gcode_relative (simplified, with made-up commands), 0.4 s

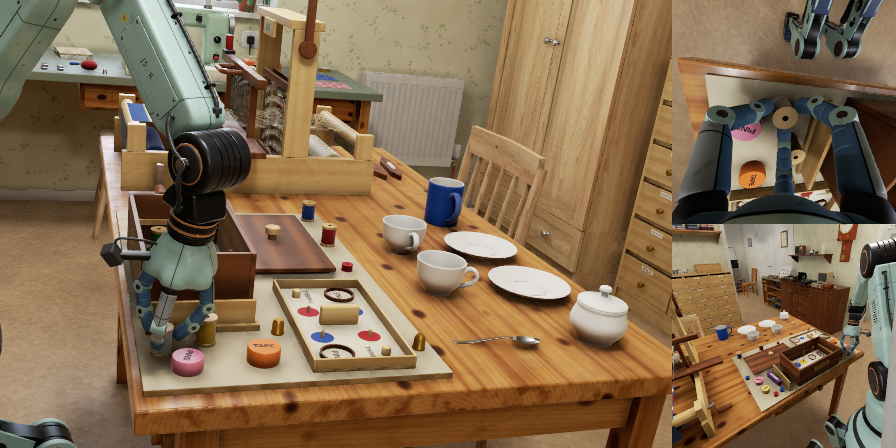R 216 -299 45, -12 20 -97, 50 86 12, 28, tips 0 -22 146, 19 11 147, -19 11 147. Base. Camera -51 -1200 524, 47 83 -31, 88 -45 12

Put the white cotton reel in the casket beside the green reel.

G91 G1 X0.0 Y0.0 Z0.0 A0.0 B0.0 C0.0 S7.7
M100 (thumb) 0.0 21.3 -12.7
M100 (index) -26.8 -14.9 -20.2
M100 (middle) 25.9 -15.6 -19.4
